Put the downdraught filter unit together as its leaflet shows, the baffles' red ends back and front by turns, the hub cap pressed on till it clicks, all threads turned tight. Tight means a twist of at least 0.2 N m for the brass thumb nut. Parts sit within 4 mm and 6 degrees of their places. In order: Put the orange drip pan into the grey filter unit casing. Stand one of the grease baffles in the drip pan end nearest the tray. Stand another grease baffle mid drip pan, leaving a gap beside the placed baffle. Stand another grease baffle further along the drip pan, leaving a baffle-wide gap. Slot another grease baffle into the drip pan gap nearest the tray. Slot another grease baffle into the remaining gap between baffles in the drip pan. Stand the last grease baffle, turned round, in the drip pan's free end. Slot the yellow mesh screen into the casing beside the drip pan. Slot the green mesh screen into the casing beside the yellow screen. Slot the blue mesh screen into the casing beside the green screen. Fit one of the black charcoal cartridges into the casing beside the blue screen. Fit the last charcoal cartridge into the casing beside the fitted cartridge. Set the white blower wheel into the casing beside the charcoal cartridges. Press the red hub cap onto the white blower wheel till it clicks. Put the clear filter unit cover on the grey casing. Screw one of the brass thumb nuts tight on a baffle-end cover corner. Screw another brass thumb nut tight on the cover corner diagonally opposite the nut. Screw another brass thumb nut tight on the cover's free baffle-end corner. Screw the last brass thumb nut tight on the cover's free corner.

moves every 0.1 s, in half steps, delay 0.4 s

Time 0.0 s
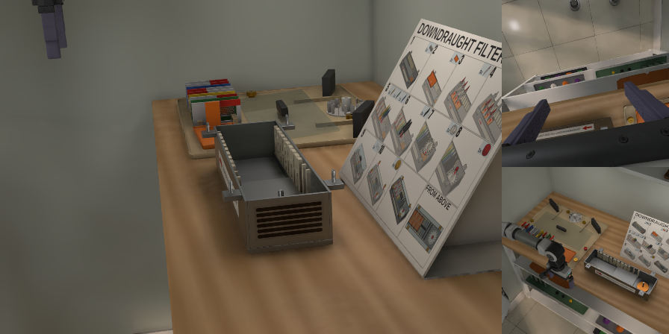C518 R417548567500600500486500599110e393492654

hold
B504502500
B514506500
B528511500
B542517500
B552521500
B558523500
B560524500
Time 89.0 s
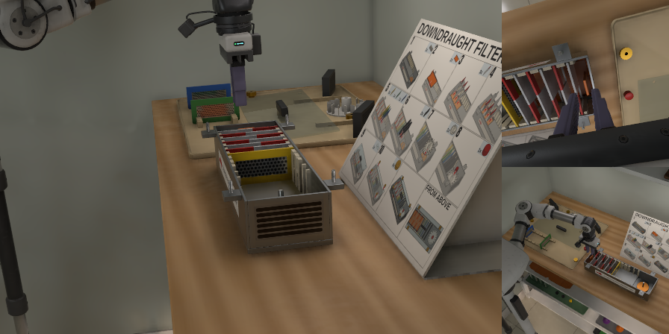C518 R490580591501600500486500599020e453520675

R471500646
R471502646
R472504648
R473510638
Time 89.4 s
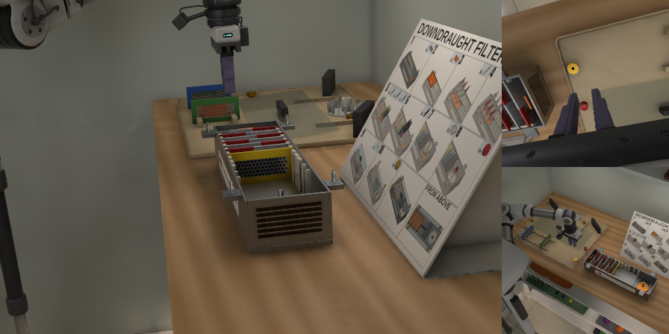C518 R485580621501600500486501599020e432521695

R476518624
R481528596
R487538564
R495536534
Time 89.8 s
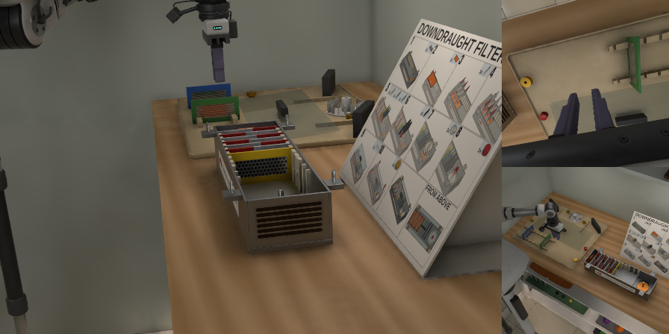C518 R479580650501600499486501599020e407525707

R499522514503500501500
hold
hold
hold
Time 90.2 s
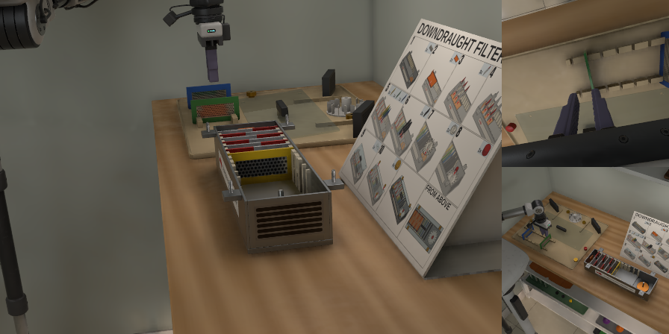C518 R475585670500600499486501599020e393529710

R499514498
R499530498
R500542500
R502544499
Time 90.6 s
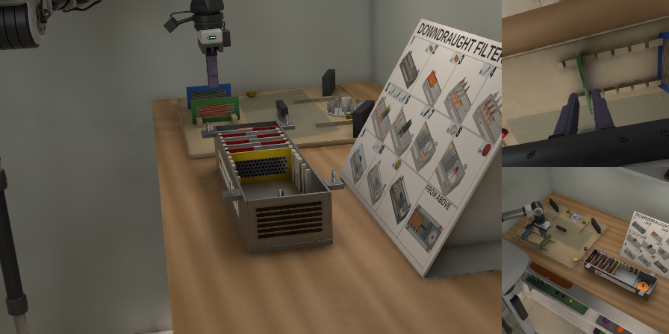C518 R475588672500600500486500599020e393530710

R500542500
R500534500
R501520502
R500508500
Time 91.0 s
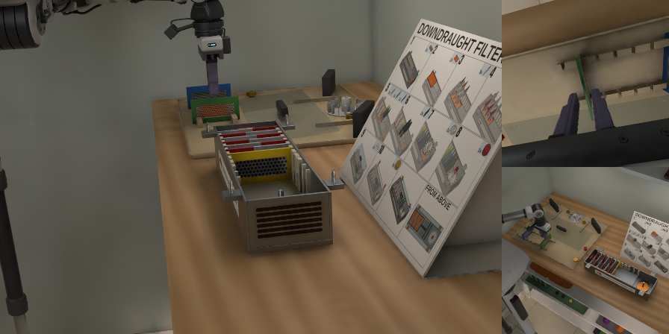C518 R475593672500600500486500599020e393533711

hold
hold
hold
R500500500500500500480
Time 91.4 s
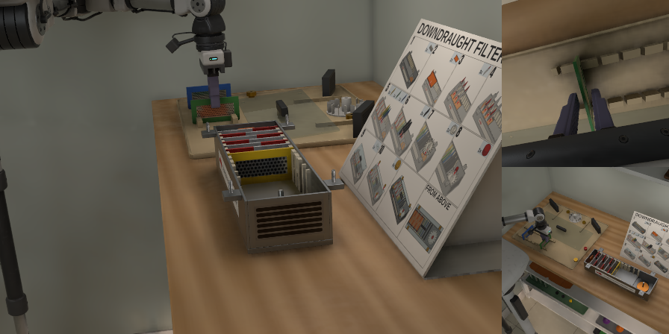C518 R475600672500600500486500599020e393536711

hold
hold
hold
hold
hold
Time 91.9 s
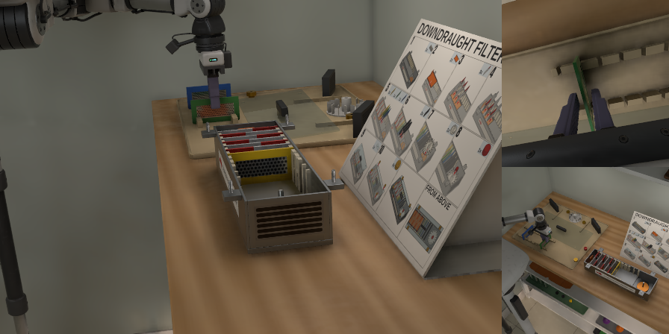C518 R475600672500600500486500599020e393536711

R500492500
R500478500
R502454499
R501428497
R503414486
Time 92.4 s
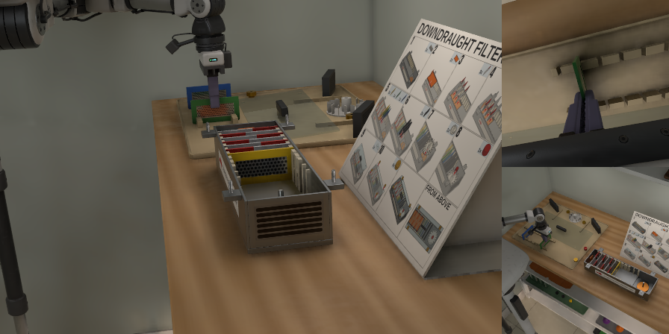C518 R475600672500600500486500599003e393536711

R506414468
R512426442
R517442415
R521458392
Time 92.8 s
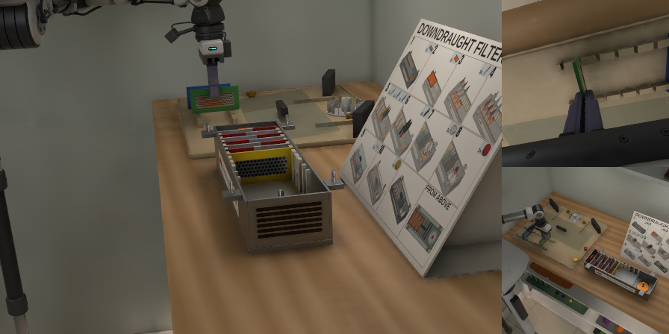C518 R475592672500600500486500599003e393532710

R525476371
R528488360
R528496357
R528498357
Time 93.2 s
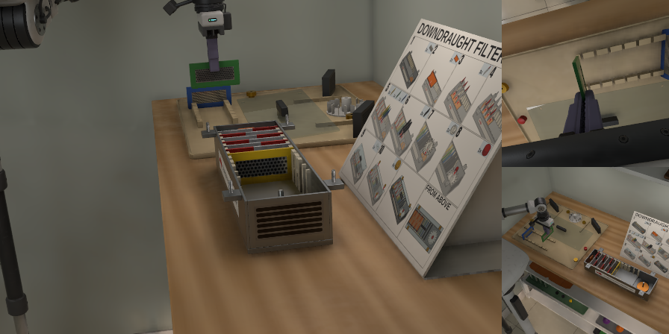C518 R477576661500600501486499599003e400523708

R528500357497500499500
R528500357
R527500358
R527500358
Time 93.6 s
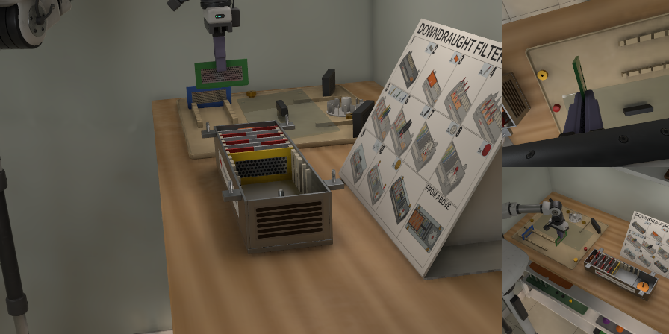C518 R482573635500600501486499599003e421518700

R528500357
R528500357
R528500357
R528500357
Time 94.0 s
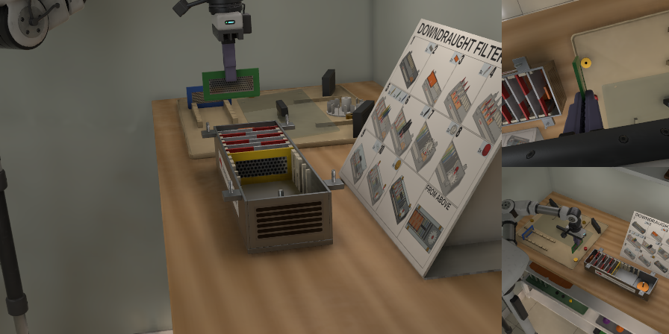C518 R487573606500600500486499599003e443515685

R528502357
R528506364
R525512378
R519518404
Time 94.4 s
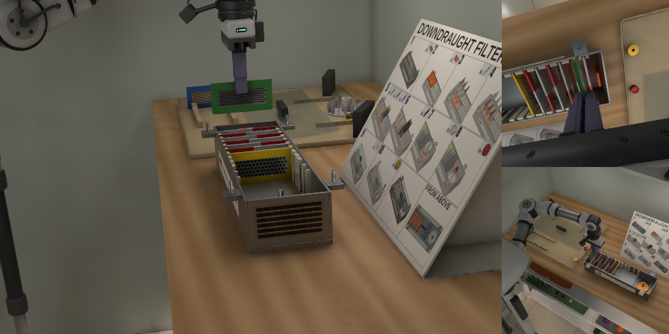C518 R493573577500600501486499599003e460514662

R515528435
R510528466
R506518487
R502506499
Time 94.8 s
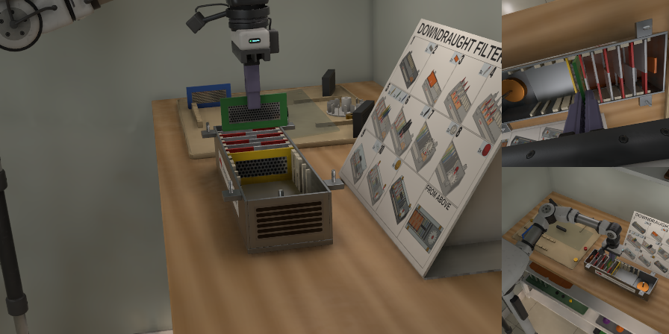C518 R498574550500600501486499599003e470516636

hold
hold
hold
R500504500
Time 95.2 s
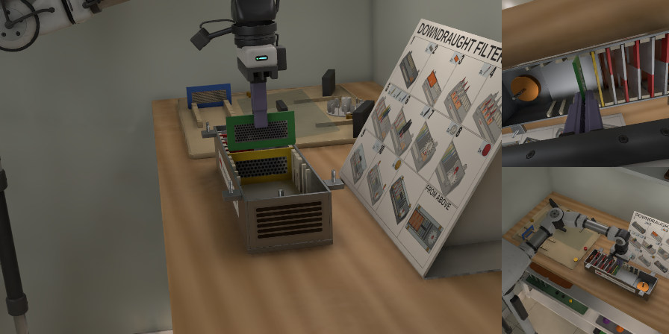C518 R500579541500600500486500599003e471519627

R500508500
R500514500
R501518502
R500522500
R500526500
